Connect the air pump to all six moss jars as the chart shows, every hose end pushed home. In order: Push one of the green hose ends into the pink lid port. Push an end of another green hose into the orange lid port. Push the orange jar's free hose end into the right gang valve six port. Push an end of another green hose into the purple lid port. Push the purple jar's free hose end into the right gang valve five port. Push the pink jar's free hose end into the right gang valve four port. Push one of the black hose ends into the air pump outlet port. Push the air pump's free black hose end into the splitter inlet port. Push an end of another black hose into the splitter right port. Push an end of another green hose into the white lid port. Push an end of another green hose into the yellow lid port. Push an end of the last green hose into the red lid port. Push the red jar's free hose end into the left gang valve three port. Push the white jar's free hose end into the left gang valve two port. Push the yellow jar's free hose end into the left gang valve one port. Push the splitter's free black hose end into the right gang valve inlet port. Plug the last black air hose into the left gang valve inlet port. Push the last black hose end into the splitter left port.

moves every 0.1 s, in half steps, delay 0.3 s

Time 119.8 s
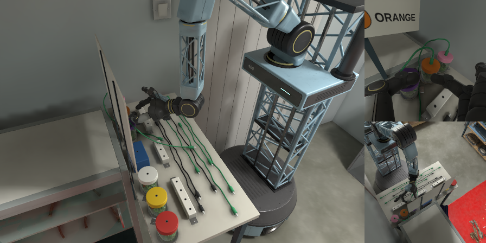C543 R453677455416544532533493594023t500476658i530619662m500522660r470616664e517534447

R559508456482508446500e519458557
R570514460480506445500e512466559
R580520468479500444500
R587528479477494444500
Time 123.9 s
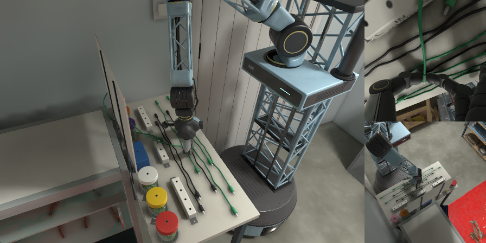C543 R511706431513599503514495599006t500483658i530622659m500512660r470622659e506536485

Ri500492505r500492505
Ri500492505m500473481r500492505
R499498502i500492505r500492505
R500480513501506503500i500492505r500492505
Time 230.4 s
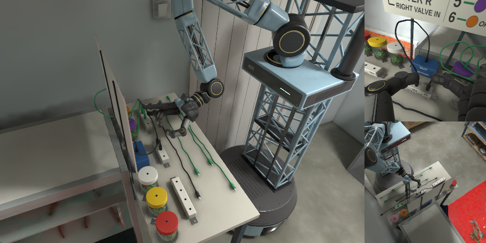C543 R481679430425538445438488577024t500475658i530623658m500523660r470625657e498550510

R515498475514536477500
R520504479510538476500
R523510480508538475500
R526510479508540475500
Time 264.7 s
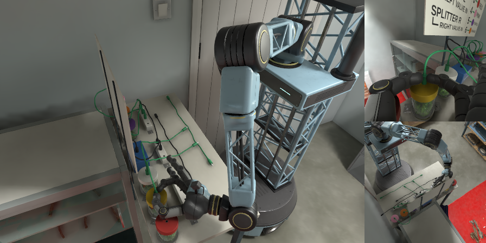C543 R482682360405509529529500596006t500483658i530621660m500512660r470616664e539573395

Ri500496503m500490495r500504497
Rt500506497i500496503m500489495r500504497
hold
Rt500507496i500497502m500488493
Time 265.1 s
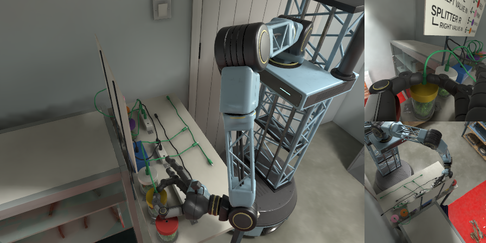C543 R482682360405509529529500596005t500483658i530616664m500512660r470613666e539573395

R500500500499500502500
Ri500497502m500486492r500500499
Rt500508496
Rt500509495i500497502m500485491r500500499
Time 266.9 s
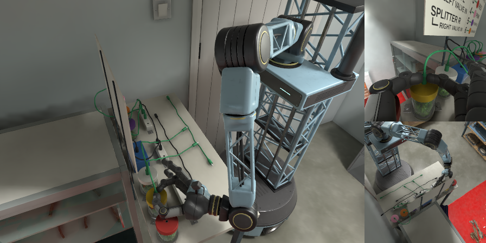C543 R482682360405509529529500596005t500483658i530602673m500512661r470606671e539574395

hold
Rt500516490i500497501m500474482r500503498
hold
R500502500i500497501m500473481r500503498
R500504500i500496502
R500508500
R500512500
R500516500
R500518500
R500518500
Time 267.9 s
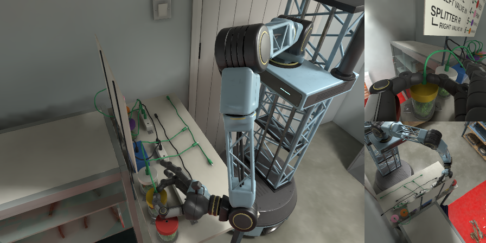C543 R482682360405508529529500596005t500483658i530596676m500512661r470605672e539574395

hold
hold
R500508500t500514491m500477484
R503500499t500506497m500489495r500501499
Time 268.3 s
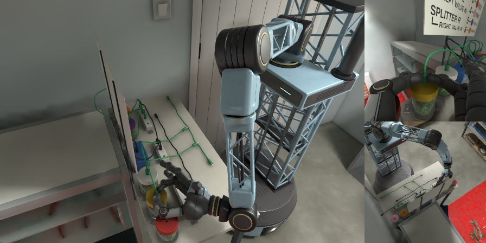C543 R482682360405508529529501596005t500484658i530595676m500512661r470605672e539575394

R503498499t500499500m500499500r500501500
R506494500501500498500m500501500
R524484504499504491500t500499500r500502499
R542474512496510482500t500499500m500502500
R552468528491516472500t500498500i500507497m500504500r500505497
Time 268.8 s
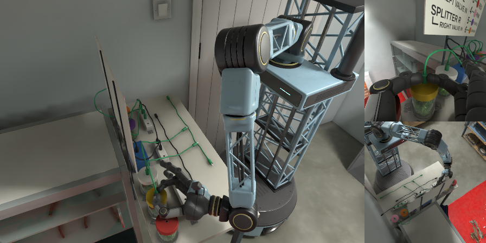C543 R482682360405509529529500596005t500483658i530595676m500512661r470604673e539574394

R550470546487520462500t500495499i500517491m500507499r500511492
R541476560486524455500t500492500i500517490m500509499r500509494
R533480570482526452500t500494500i500515490
R528486573479528449500t500497500i500513490r500505496
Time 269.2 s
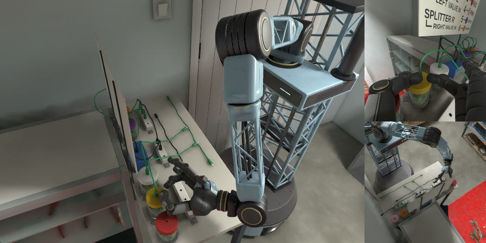C543 R490678362408521533534500594008t500482658i530596676m500514661r470607671e538565398

R526488574475530449500i500512491r500507494e439430621
R528494575472530451500r500508493e444436623
R531500572472530453500i500504496r500507494e470430610
R538510568469532454500e477438606
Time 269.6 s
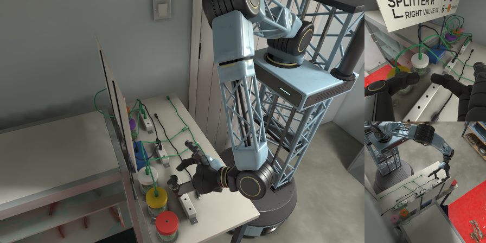C543 R498675375426552542548498588023t500476658i530616664m500522660r470615665e529548416

R545520561467532455500i500501499e478450604
R547530560466532457500e470466610
R550534559463534460500e474472607
R555538556461534464500e472480609
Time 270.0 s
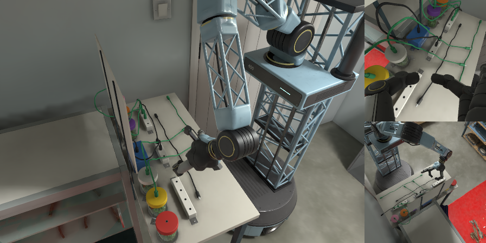C543 R506675389456580541564496577024t500475658i530623658m500523660r470624658e522534438

R553540556460532468500
R552546553460530470500
R551550551459530471500
R546556545463526477500
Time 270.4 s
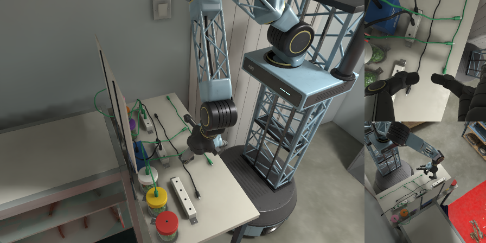C543 R517682400487596524579495561024t500475658i530625657m500523660r470625657e517528459

R540558539468522481500
R531556527477516486500
R521546520484510490500
R511528510491506495500
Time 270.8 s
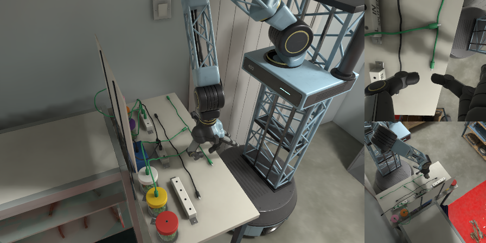C543 R527692409506600498589495545024t500475658i530625657m500523660r470625657e511529477

hold
R501502503498500499500
hold
hold
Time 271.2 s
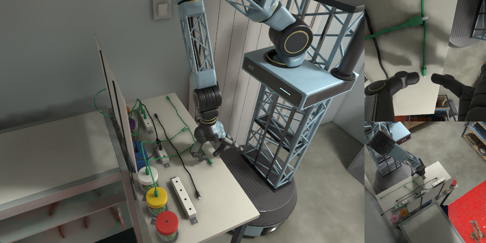C543 R532701413513598486592494538024t500475658i530625657m500523660r470624657e508533480

R500512500501498503500
R498522499503494503500
R499524496505492504500
R498520499
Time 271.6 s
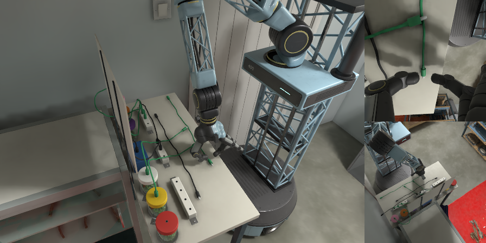C543 R532701413513598485592494538024t500475658i530625657m500523660r470624657e508534480

R500514500501498503500
R500508500
hold
hold
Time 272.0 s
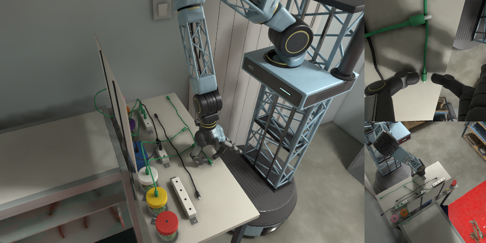C543 R532706413512599488591495541024t500475658i530625657m500523660r470624657e507536474

hold
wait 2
R501500498
hold
hold
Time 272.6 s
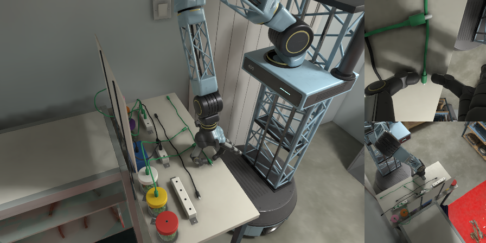C543 R532707413511599488591495542024t500475658i530625657m500523660r470624657e507536473

hold
Rt500502500m500498500
Rt500505500m500495500
Rm500495500
Rt500504500m500495500
Rt500503500m500495500
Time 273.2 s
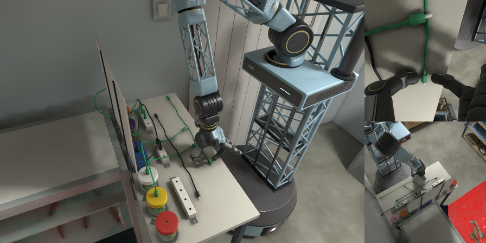C543 R532707413511599488591495542023t500476658i530625657m500522660r470624657e507536473

Rt500503500m500495500
Rt500503500m500495500
Rt500504500m500495500
Rt500504500m500495500
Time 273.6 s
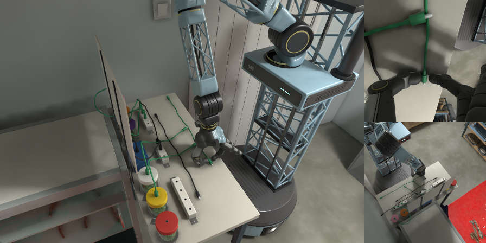C543 R532707413511599488591495542013t500480658i530625657m500516660r470624657e507536473

Rt500502498i500499501m500495497
Ri500496503r500498502
Rt500504497i500495504m500493496r500497503
Ri500495505
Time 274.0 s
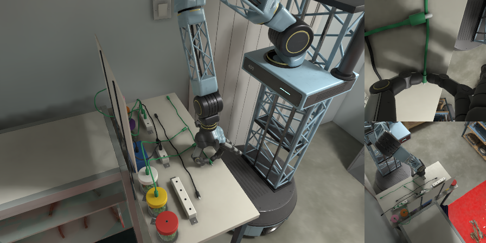C543 R532707413511599488591495542006t500483659i530625657m500512661r470624657e507536473

Rt500505498i500495504m500493497r500497503
Ri500495504m500492496r500497502
hold
Rt500506497i500497502m500490495r500499501
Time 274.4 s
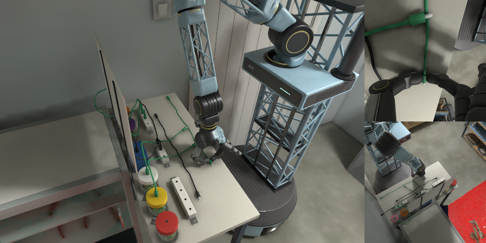C543 R532707413511599488591495542006t500483658i530620661m500512660r470622659e507536473

hold
Rt500507497i500497502m500489494r500502498
Rt500508496i500497502m500488493
hold
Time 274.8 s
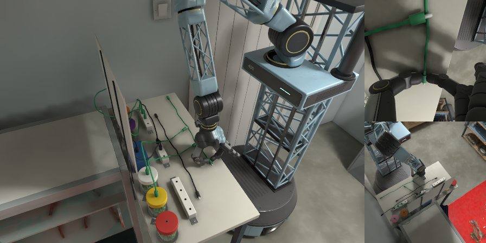C543 R532707413511599488591495542005t500483658i530615665m500512660r470615665e507536473

Rt500509495i500497502m500486492r500496503
Ri500497502r500494504
Ri500497502m500485491r500494504
hold
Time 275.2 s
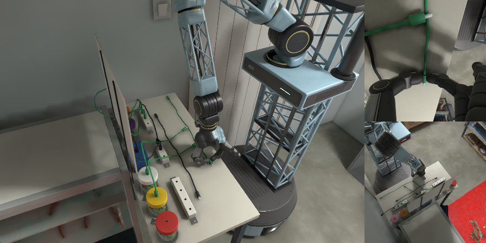C543 R532707413511599488591495542005t500483658i530612667m500512661r470617664e507536473

Rt500510494i500498502m500483490r500496503
R502496501
R503474497t500511494i500497502m500482489r500496502
R504448493502500501500t500512493i500499500r500498501
R506422489504498501500m500481488r500498501
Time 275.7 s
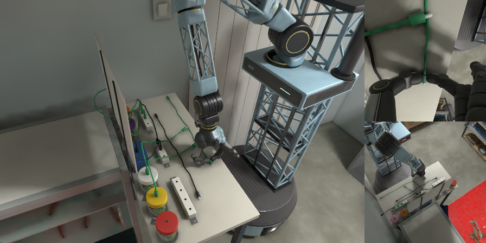C543 R532707413511599488591495542005t500483658i530609669m500512661r470610668e507536473

R508406484503496503500i500498501m500480487r500498501
R508392475505496504500t500513492i500496502r500497502
R512386470505496504500m500479486r500497502
R514384465508496503500t500514492i500496502m500478486r500497502e544448538
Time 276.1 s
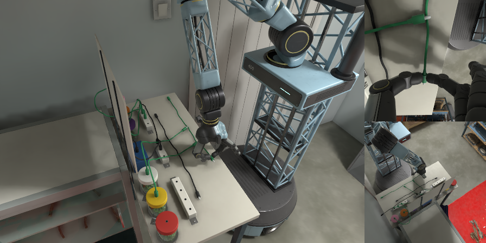C543 R533698412510599489591495542005t500483658i530607670m500512661r470606670e511530477

R514384465507496504500e547452530
R515382463507494504500t500515491i500497501m500477484r500498501e551452523
R516382463507494504500
R515384461507494504500t500515490i500498501m500476483r500498501
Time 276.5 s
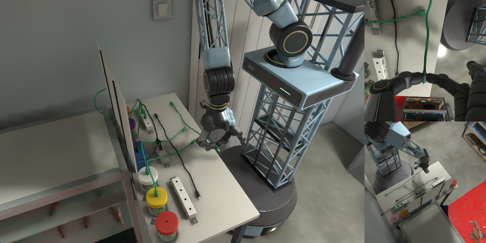C543 R535674406507599493590497544005t500483658i530603672m500512661r470603673e522517485

R513384462507496504500t500516490i500498501m500475483r500497501
R513384462507496504500i500498502m500474482
R515384463507496504500t500517489i500497502m500474481r500497501
R515384463509494505500
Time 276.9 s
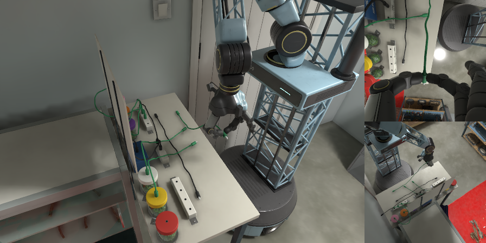C543 R538650399503600497588499548005t500483659i530600673m500512661r470601674e533506489

R513384460509494505500i500497501m500473481r500497501
R513384456510494508500
R509394454513492511500e529486465
R500436456518488516500e497506446
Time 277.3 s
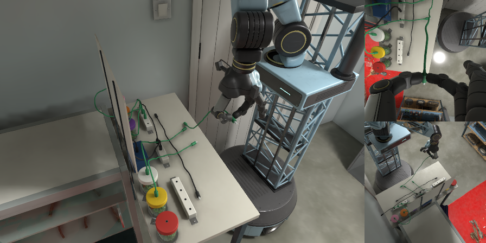C543 R541626391499600502586500551005t500483659i530597675m500512661r470597675e545498490

R488484460520488517500e479518430
R480510464519488519500e480522422
R480518466520488522500
R478528465520486523500
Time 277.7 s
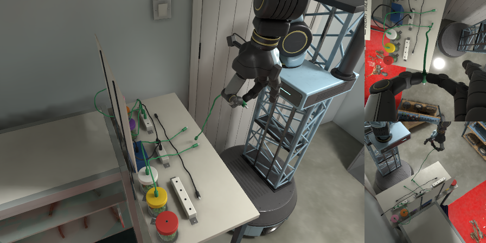C543 R543606383491599510583502556005t500483659i530595676m500511661r470595676e550496484

R472540463520486523500
R470544465520488523500
R467544459518486527500
R465546454519486532500
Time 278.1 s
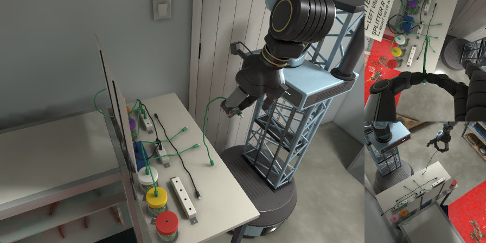C543 R538609376476594523577504564005t500483659i530595676m500511661r470595676e546501467

R458550448520484534500
R454554442521484537500
R449558439523482539500
R446568435527482541500
